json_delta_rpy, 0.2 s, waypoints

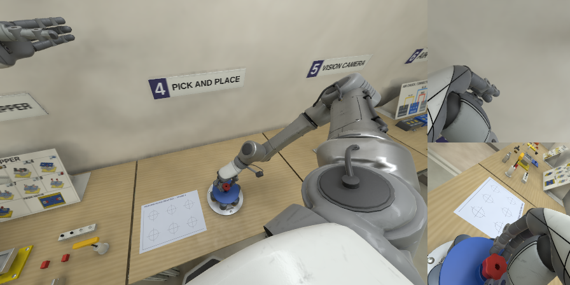R 388 -262 118, -1 -1 -100, 22 98 -1, 32, tips 15 27 134, 27 74 136, 7 76 135, -11 47 60. L 693 76 713, -6 -99 9, -100 7 1, 104, tips 9 10 133, 25 -112 135, 7 -113 135, -11 -113 131. Camera 125 -41 763, 61 -35 -71, -49 -87 0

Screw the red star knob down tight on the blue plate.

{"right": {"position": {"x": 3.2, "y": 1.2, "z": 1.1}, "rotation": {"roll": 0.3, "pitch": -0.7, "yaw": -27.0}, "grip": 0.17, "thumb": {"thumb_x": 1.8, "thumb_y": 20.9, "thumb_z": -5.8}, "index": {"index_x": -2.8, "index_y": -13.7, "index_z": -4.2}, "middle": {"middle_x": -0.5, "middle_y": -10.6, "middle_z": -3.5}, "ring": {"ring_x": 0.0, "ring_y": -0.6, "ring_z": 0.4}}, "left": {"position": {"x": 1.0, "y": 0.0, "z": -0.5}}}
